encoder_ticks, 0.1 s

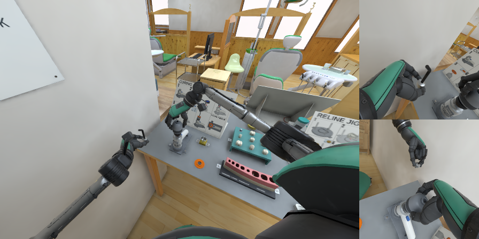R joints 48 43 -42 88 86 -77 -49, 502 -170 189, 0 -1 -100, 23 97 -1, 45, tips 15 16 124, 24 76 125, 6 76 125, -10 43 56, -22 42 51. L joints 22 34 -54 118 -11 -58 122, 479 2 179, 44 -70 -57, -85 -53 -1, 9, tips 14 -31 124, 15 -65 125, 7 -45 65, -10 -42 58, -22 -41 53. Torso joints 395. Base. Head -20 40. Camera 86 -29 612, 71 -26 -65, -34 -94 0
2594,2536,1567,3046,3024,1168,1495,45,15,16,124,24,76,125,6,76,125,-10,43,56,-22,42,51,2297,2432,1439,3395,1923,1393,3440,9,14,-31,124,15,-65,125,7,-45,65,-10,-42,58,-22,-41,53,395,0,0,2048,1821,2503

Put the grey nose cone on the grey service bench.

2580,2579,1588,3111,3044,1154,1525,30,16,34,121,23,68,124,6,68,123,-10,43,56,-21,41,52,2297,2431,1438,3395,1922,1392,3440,0,14,-37,122,16,-59,124,7,-45,64,-10,-42,58,-21,-41,53,395,0,0,2048,1821,2503
